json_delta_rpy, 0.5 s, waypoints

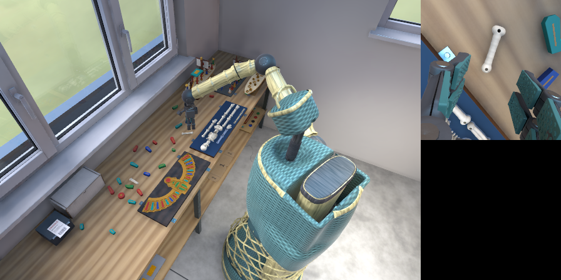R 793 9 76, 0 0 -100, 89 -46 0, 60. Base. Camera -314 748 1348, 52 -43 -73, -63 -78 1

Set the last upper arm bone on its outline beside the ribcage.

{"arm": {"position": {"x": 2.4, "y": 17.7, "z": -10.2}, "rotation": {"roll": 0.2, "pitch": -0.1, "yaw": -0.3}}, "base": {"forward": 0.2, "left": 0.0, "turn_left": 0.1}}
